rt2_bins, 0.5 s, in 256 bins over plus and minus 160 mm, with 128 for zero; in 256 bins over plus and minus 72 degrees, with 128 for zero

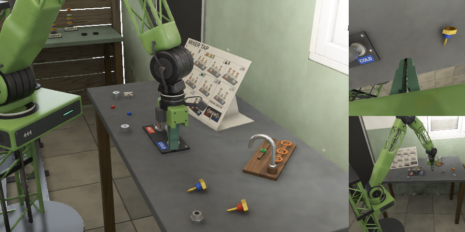R 734 -58 61, 3 -3 -100, 75 -67 5, 5. Base. Camera 1212 -977 616, -42 81 -40, 89 46 0

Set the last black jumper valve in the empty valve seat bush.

0 89 202 158 125 125 128 255 128 128 128
